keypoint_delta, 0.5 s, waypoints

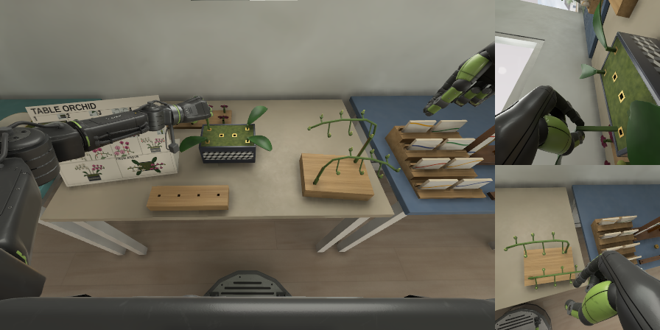R 366 258 324, -42 88 -21, 56 44 70, 11, tips 15 28 125, 15 66 125, 6 43 74, -10 40 66, -22 39 59. L -155 509 593, 9 69 71, -95 27 -14, 0, tips 10 -38 123, 17 -55 125, 7 -44 65, -10 -42 58, -22 -41 53. Base. Head 0 54. Camera 684, 0 81 58, 100 0 0

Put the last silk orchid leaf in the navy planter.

R500500500502502503497498497t500499500i500500500m500500499r500500500l500500500 L500511491495481516502476518t503495499i501504498m500500499r500500500l500500500
